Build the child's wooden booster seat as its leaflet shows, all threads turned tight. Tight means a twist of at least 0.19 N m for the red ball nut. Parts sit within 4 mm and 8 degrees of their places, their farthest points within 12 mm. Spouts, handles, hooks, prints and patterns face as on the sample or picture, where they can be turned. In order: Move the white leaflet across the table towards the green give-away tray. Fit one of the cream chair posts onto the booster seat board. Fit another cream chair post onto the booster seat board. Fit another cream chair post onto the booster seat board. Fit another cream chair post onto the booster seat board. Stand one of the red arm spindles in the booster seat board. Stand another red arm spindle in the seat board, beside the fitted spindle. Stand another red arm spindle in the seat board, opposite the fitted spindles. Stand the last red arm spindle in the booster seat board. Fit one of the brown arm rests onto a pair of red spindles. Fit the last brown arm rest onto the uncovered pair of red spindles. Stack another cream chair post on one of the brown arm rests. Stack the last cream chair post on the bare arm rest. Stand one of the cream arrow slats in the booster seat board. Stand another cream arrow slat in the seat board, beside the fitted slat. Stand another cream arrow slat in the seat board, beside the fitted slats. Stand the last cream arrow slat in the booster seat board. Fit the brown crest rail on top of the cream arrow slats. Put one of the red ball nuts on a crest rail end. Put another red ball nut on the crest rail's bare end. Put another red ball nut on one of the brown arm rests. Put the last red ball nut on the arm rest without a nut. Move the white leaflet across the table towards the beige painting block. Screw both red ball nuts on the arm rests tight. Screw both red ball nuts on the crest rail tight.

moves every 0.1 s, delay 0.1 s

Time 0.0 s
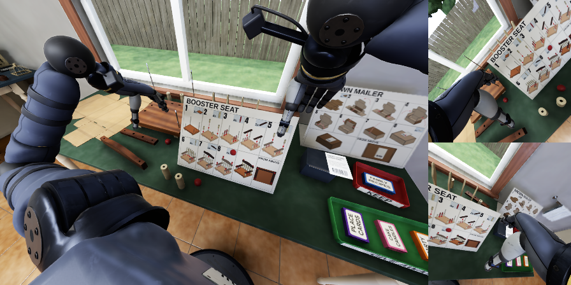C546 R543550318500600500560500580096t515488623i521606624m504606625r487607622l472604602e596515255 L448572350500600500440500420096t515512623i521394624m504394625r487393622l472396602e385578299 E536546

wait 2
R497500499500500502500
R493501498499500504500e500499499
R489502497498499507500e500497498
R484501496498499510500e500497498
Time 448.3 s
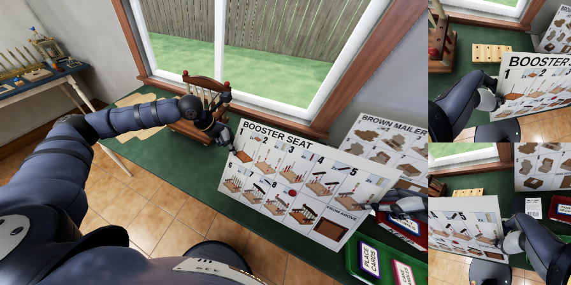C549 R604605284425566508551549571000t515539624i524553625m507553625r490542556l478541551e626561179 L518605332548565441466452419000t515460624i524446625m506446625r490457556l478458551e408571321 E514549

R484500531 L483499531
R483500530500501500500 L483499531e496496498
R483500530 L483500531t501491497i499505498e498496499
R484501530 L483501531e499497500
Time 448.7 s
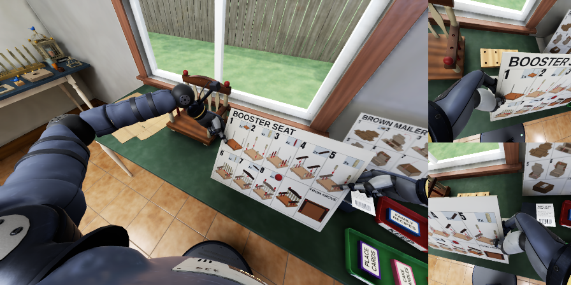C549 R597605298425566509551549571000t515539624i524553625m507553625r490542556l478541551e633557194 L510605346548565441466452419000t515460624i524446625m506446625r490457556l478458551e405570320 E514549

R484503530 L484503530
R486510526 L486509527
R489517521 L488516522
R493524513 L492524513
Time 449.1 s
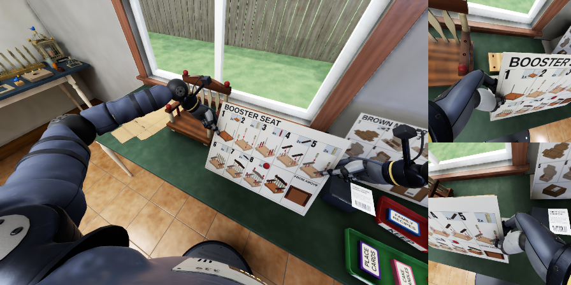C549 R590609311425566509551549571000t515539624i524553625m507553625r490542556l478541551e637552213 L503609359548565441465452420000t515460624i524447625m506446625r490457556l478458551e406571320 E514549

R497528506501501500500 L496528506
R500529501 L499529501
R501528499e501501509 L500526500
R501522499e501500509 L500521500
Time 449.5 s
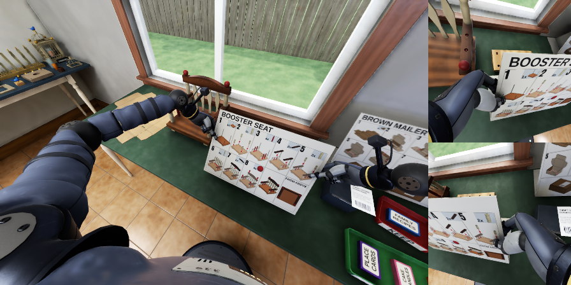C549 R589620313425565510551549571000t515539624i524553625m507553625r490542556l478541551e637553217 L502620361548565441465452419000t515460624i524447625m506446625r490457556l478458551e407575319 E514549

R500517499e501501507 L500517500
R501512499e501502505 L500513499
R500508499t500507498i499498500m499495498r500501499 L500508499t501493498i499504499m500505498
R500504499t500503499i500499500m500498499r500501500 L499504500t500498499i500501499m500502499
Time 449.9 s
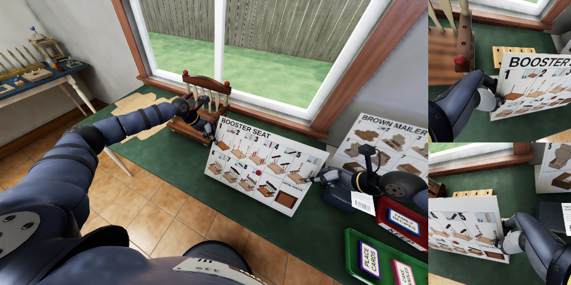C549 R589627313425565510551548571000t515539624i524553625m507553625r490542556l478541551e638553220 L503628361548565441465452419000t515460624i524447625m506446625r490457556l478458551e408578318 E514549

Rt500499500i500501500m500501500r500499500 L499501500t500501500i500499500m500499500
Rt500498500i500503500m500502500r500499500 Lt500502500i500497500m500498500
Rt500497500i500504500m500503500 Lt500503500i500496500m500496500
Rt500496500i500505500m500504500 Lt500504500i500495500m500496500
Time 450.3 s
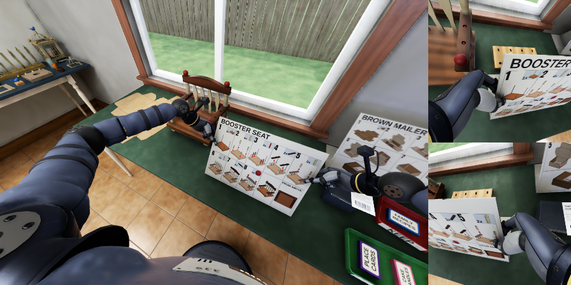C549 R589628313425565510551548571003t515537624i523555625m507555626r490542556l478541551e638553221 L502628361548565441466452419003t515462624i524445625m506444625r490457556l478458551e408579318 E514549

Rt500489500i500512500m500513500r500500503l500499501 Lt500511500i500488500m500488500r500502504l501502502
Rr500499503l500498505 Lt500510500l501503503
Rr500499507l500499504 Lt500508500r500502507l501502506
Lr500500504l500501505
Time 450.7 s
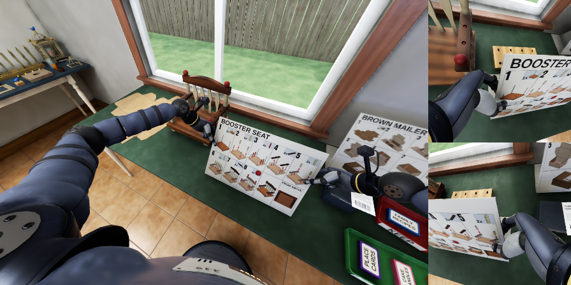C549 R589628313425565510551548571024t515527624i524566625m507567625r490541559l478540554e638553220 L502628361548565441466452419024t515472624i524434625m506433625r490459559l479461553e408579318 E514549

Rl501500502 Lr500500502
Rt500499500r500500502 Lr500500502l500500502
Rr500500502l500500502 Ll500500502
Rr500500502l500500502 Lr500500502
Lr500500502
hold
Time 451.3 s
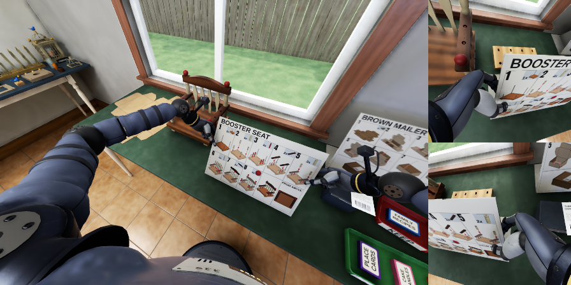C549 R589628313425565510551548571028t515526624i524568625m507569625r490540565l478540558e638553220 L502628361548565441466452419028t515475624i524432625m506432625r490459564l478461559e408579318 E514549

Rl500500501 Lr500501501
R501499500 L500499501
R508493499 L496493506
R516486497l501499501 L489487511
R524481492 L477485511
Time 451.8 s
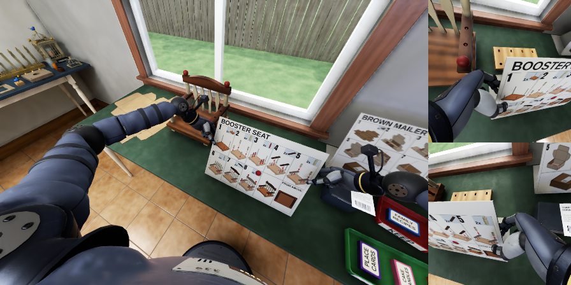C549 R591626312425565510551548571028t515526624i524568625m507569625r490540566l478540559e638553219 L501626363548565441466452419028t515475624i524432625m506432625r490460566l478461559e408578318 E514549

R530480485 L466487507
R532486475 L456495498e472490485
R531494469 L453503486
R524498474 L458507474
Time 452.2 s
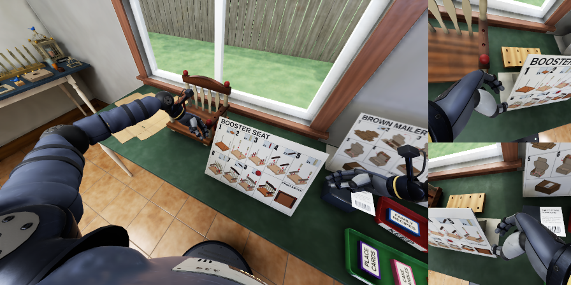C549 R604619304425565510552548571028t515526624i524568625m507569625r490540566l479539560e636554206 L485623364548565441466452419028t515475624i524432625m506432625r490460566l478461559e400575315 E514549

R516499482 L467509464
R508500491 L481509456
L495510452
L503515455
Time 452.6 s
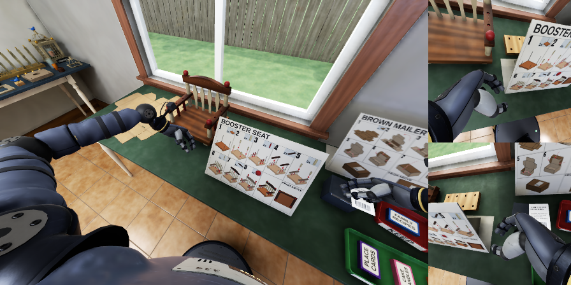C549 R611619297425565510551548571028t515526624i524568625m507569625r490540566l479539560e634555197 L473627344548565441466452419028t515475624i524432625m506432625r490460566l478461559e383572299 E514549

L504519463
L503520477
L501518491
L500511498
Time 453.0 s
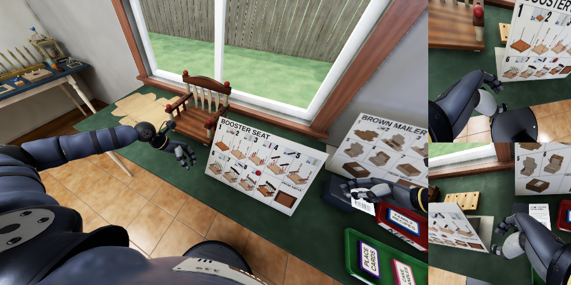C549 R610619297425565510551548571028t515526624i524568625m507569625r490540566l479539560e634555197 L474636334548565441466452419028t515475624i524432625m506432625r490460566l478461559e380573295 E514549

L500504500
hold
hold
hold
R500497500 L500497500e500495501
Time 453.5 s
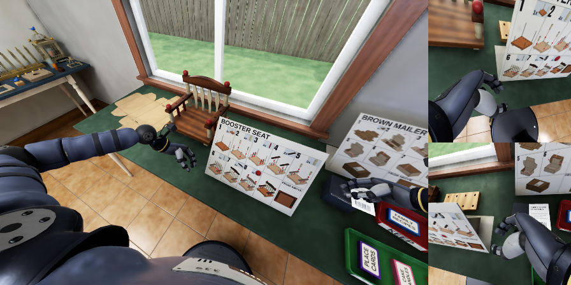C549 R610619297425565510551548571028t515526624i524568625m507569625r490540566l479539560e634555197 L474637333548565441466452419028t515475624i524432625m506432625r490460566l478461559e380573295 E514549

R500492500e500494500 L500492500e500490501
R500487500e500488500 L500487500e500486501
R500483499e500484500 L500482500e500483500
R500478499e500481500 L499478500e500480500
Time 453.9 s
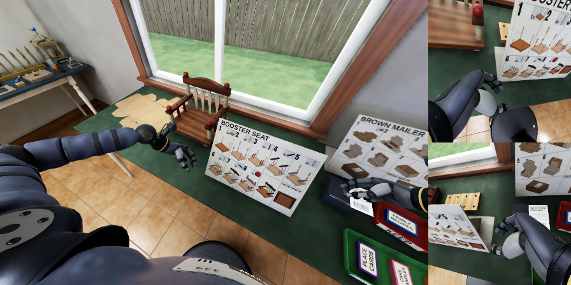C549 R610618297425565510551548571028t515526624i524568625m507569625r490540566l479539560e634556196 L474636333548565441466452419028t515475624i524432625m506432625r490460566l478461559e380572296 E514549

R500476500e500481499 L499477500e499479500
R500481500e500483500 L500480500e500482500
R500482500e500483501 L500482499e500483500
R500482500e500483500 L501483500e500483500
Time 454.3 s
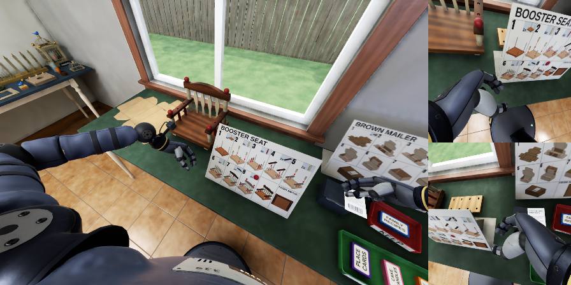C549 R610617297425565510551548571028t515526624i524568625m507569625r490540566l479539560e634556196 L474634334548565441466452419028t515475624i524432625m506432625r490460566l478461559e380571295 E514549

R500484500e500483501 L500483500e501483500
R500480500e500480501 L500480500e500480500
R500479500e500480501 L500480500e500480500
R499482500e500481501 L500481500e500481500
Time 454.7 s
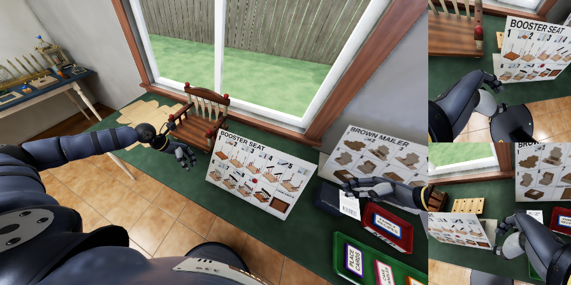C549 R610617297425565510551548571028t515526624i524568625m507569625r490540566l479539560e634555196 L474635333548565441466452419028t515475624i524432625m506432625r490460566l478461559e380571295 E514549

R500481500e500481500 L500481500e500481500
R500481500e500481500 L500481500e500481500
R500482500e500481501 L500482500e500481500
R500481500e500480501 L500481500e500481500
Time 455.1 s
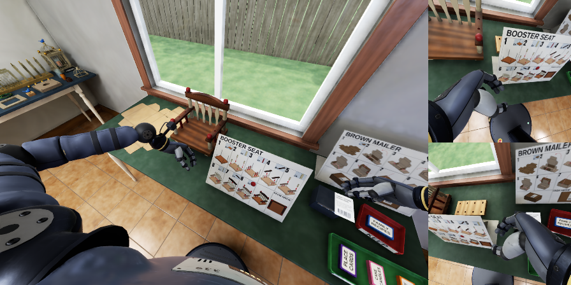C549 R610617297425565510551548571028t515526624i524568625m507569625r490540566l479539560e634556196 L474635333548565441466452419028t515475624i524432625m506432625r490460566l478461559e380572295 E514549

R500480500e500480500 L500481500e500481500
R500481500e500481500 L500481500e500481500
R500481500e500481500 L500480500e500480500
R500480500e500480500 L500479500e500479500
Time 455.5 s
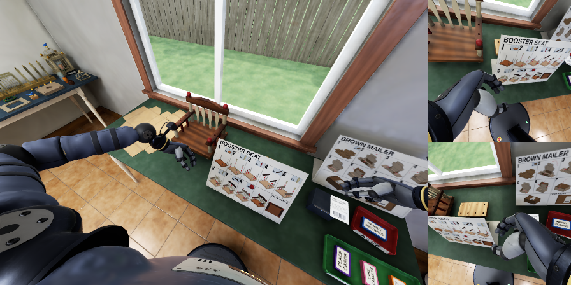C549 R610617297425565510551548571028t515526624i524568625m507569625r490540566l479539560e634556196 L474635333548565441466452419028t515475624i524432625m506432625r490460566l478461559e380572295 E514549

R500479499e500479500 L500479500e500479500
R500480499e500479500 L500480500e500480500
R500483500e500480501 L500484499e501482500
R500488500e501482503 L500489499e501484500
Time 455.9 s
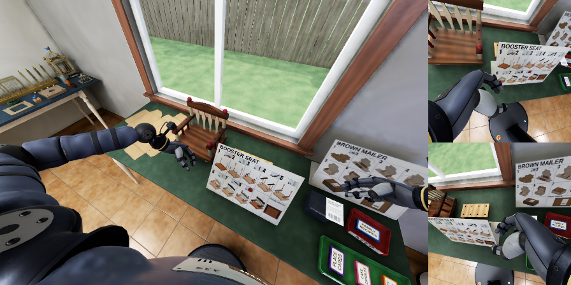C549 R610618297425565510551548571028t515526624i524568625m507569625r490540566l479539560e634555196 L474635334548565441466452419028t515475624i524432625m506432625r490460566l478461559e380571295 E514549

R500493501e501489502 L500494500e501491501
hold
hold
R500499500
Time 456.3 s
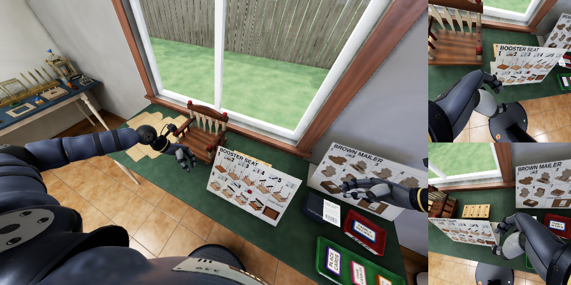C549 R610619297425565510551548571028t515526624i524568625m507569625r490540566l479539560e634556197 L474637333548565441466452419028t515475624i524432625m506432625r490460566l478461559e380572296 E514549

hold
hold
B500500502
B500500509
B500500519
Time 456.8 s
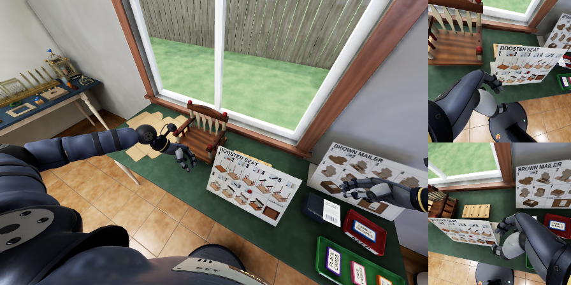C549 R610619297425565510551548571028t515526624i524568625m507569625r490540566l479539560e634556197 L474636333548565441466452419028t515475624i524432625m506432625r490460566l478461559e380572296 E514549

B500500530
R498499501 L498500500 B500500539
B500500548
L498500500 B500500555
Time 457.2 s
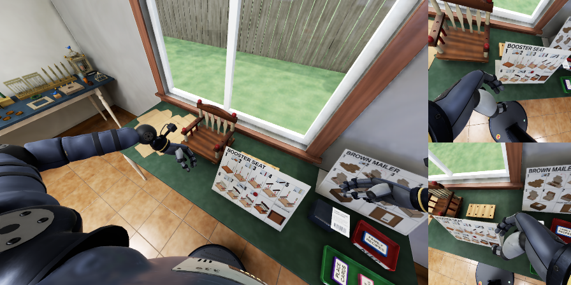C549 R610619298425565510551548571028t515526624i524568625m507569625r490540566l479539560e634556200 L474636333548565441466452419028t515475624i524432625m506432625r490460566l478461559e378572293 E514549

B500500561
R499500500 B500500567
B501500572
B501500576
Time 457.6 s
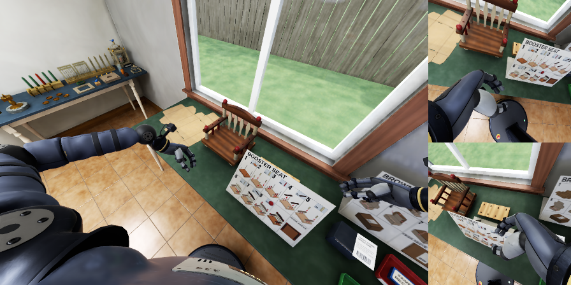C549 R610619298425565510551548571028t515526624i524568625m507569625r490540566l479539560e634556201 L474637333548565441466452419028t515475624i524432625m506432625r490460566l478461559e378572292 E514549

B501500578
L499499500 B501500579
R500499500 B501500579
B501500578
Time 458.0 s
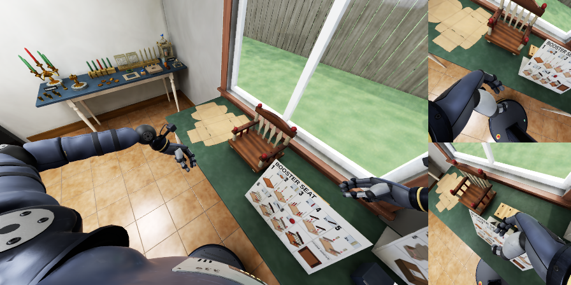C549 R610619298425565510551548571028t515526624i524568625m507569625r490540566l479539560e634555197 L474636333548565441466452419028t515475624i524432625m506432625r490460566l478461559e380572295 E514549

B501500574
B501500570
B501500565
R500500499 B500500559
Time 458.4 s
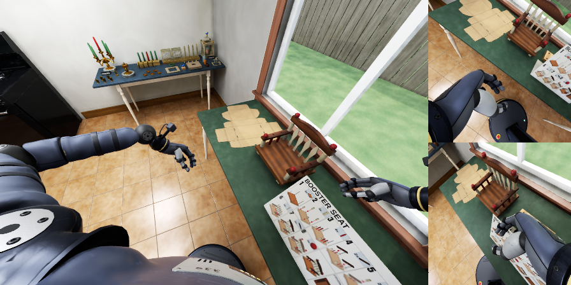C549 R610619298425565510551548571028t515526624i524568625m507569625r490540566l479539560e635555200 L474636333548565441466452419028t515475624i524432625m506432625r490460566l478461559e378572292 E514549

B500500551
L501500499 B501500542
R501500499 B501499533
B501499525
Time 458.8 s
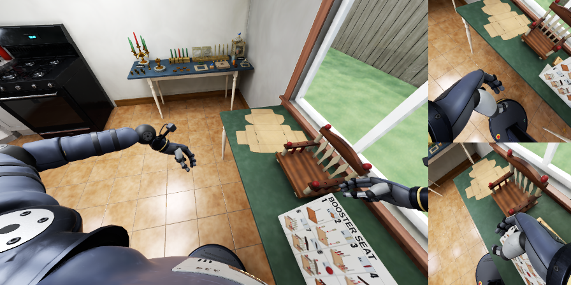C549 R610619298425565510551548571028t515526624i524568625m507569625r490540566l479539560e635556199 L474636333548565441466452419028t515475624i524432625m506432625r490460566l478461559e379572294 E514549

R501500499 B501499515
R501500498 L501500500 B501499506
B506499501
B515499500
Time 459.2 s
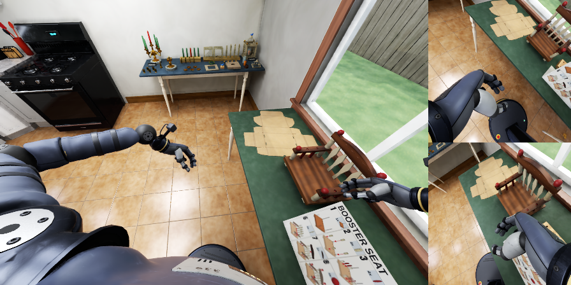C549 R610619297425565510551548571028t515526624i524568625m507569625r490540566l479539560e634556197 L474636333548565441466452419028t515475624i524432625m506432625r490460566l478461559e381572297 E514549

L501500502 B526500502
B536500507
B545500508
B552501508
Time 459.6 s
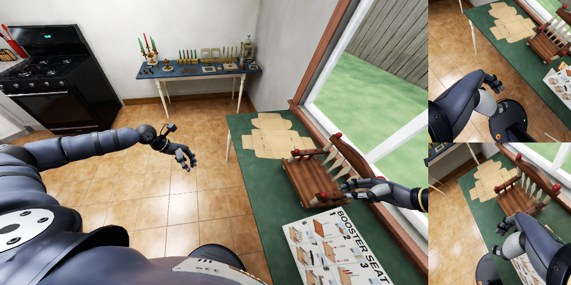C549 R610619298425565510552548571028t515525624i524568625m507569625r490540566l479539560e634556198 L474636334548565441466452419028t515475624i524432625m506432625r490460566l478461559e380572297 E514549

B557501509
B561501507
B565501505
B567502505
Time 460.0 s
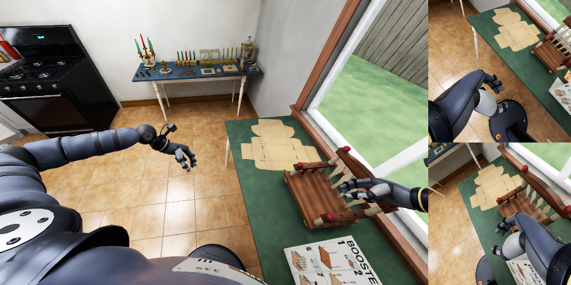C549 R610619297425565510551548571028t515525624i524568625m507569625r490540566l479539560e634556197 L474636334548565441466452419028t515475624i524432625m506432625r490460566l478461559e380572296 E514549

B566502505
B564502502
B561502500
B555501500
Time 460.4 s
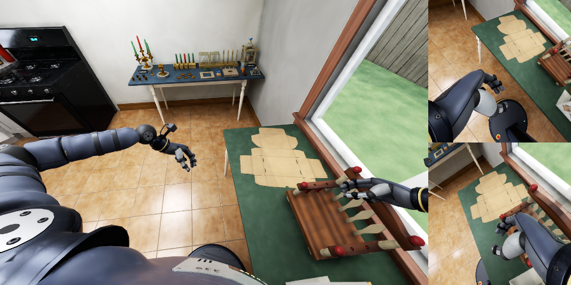C550 R610619297425565510551549571028t515526624i524568625m507569625r490540566l479539560e634555199 L474637333548565441466452419028t515475624i524432625m506432625r490460566l478461559e381572298 E514549

B548501498
B541501498
B533501499
B523501498
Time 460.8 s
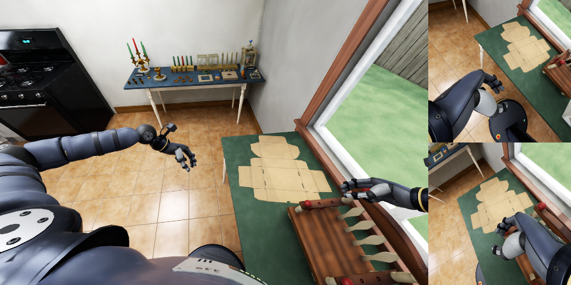C550 R610619297425565510551549571028t515526624i524568625m507569625r490540566l479539560e634556196 L474637333548565441466452419028t515475624i524432625m506432625r490460566l478461559e380572295 E514549

B512501498
B504501497
B500501492
B501501485
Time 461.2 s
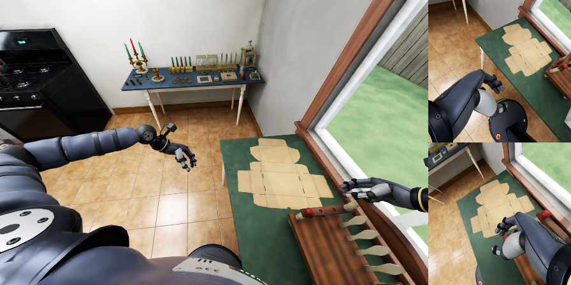C550 R610619297425565510551549571028t515526624i524568625m507569625r490540566l479539560e634556195 L474636333548565441466452419028t515475624i524432625m506432625r490460566l478461559e381572295 E514549

B503501476
L502501503 B504501468
R502501502 B505501459
B506501452
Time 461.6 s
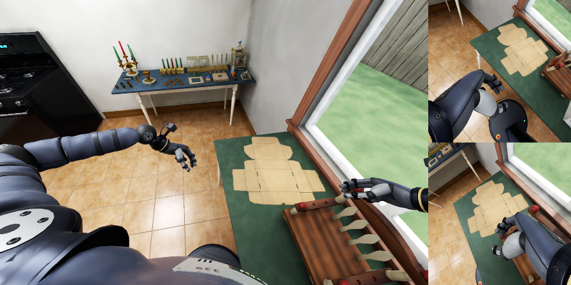C549 R610619297425565510551548571028t515525624i524568625m507569625r490540566l479539560e634556197 L474636334548565441466452419028t515475624i524432625m506432625r490460566l478461559e380572296 E514549

L501499498 B506501445
B507501439
B508501434
B508501428
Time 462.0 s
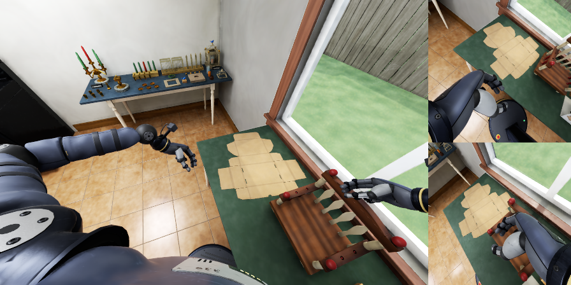C549 R611619297425565510551548571028t515525624i524568625m507569625r490540566l479539560e634556197 L475636334548565441466452419028t515475624i524432625m506432625r490460566l478461559e380572296 E514549

L500501501500501500500 B509500423
R501500499 L501500500 B510500420
B510500418
B510500416
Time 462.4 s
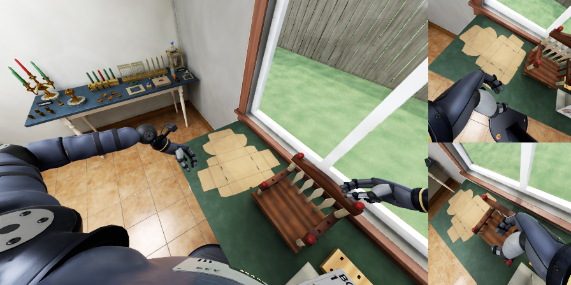C549 R611619297425565510551548571028t515526624i524568625m507569625r490540566l479539560e634556196 L475637333547565440465452420028t515475624i524432625m506432625r490460566l478461559e381573296 E514549

B510500415
B510500415
B510500417
B510500419
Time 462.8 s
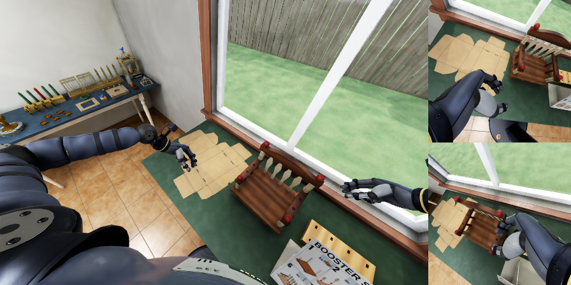C549 R611619297425565510551548571028t515526624i524568625m507569625r490540566l479539560e634556196 L475636333547565441465452420028t515475624i524432625m506432625r490460566l478461559e381573296 E514549

B509500422
B509500426
B509500431
R499500500 B508501437
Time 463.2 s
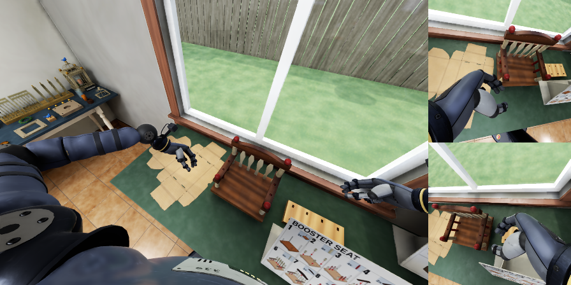C549 R611619297425565510551548571028t515526624i524568625m507569625r490540566l479539560e633556196 L475636333547565440465452420028t515475624i524432625m506432625r490460566l478461559e380573296 E514549

L499500500 B507501443
B506501451
B505501458
R499499500 L499500499 B505501467
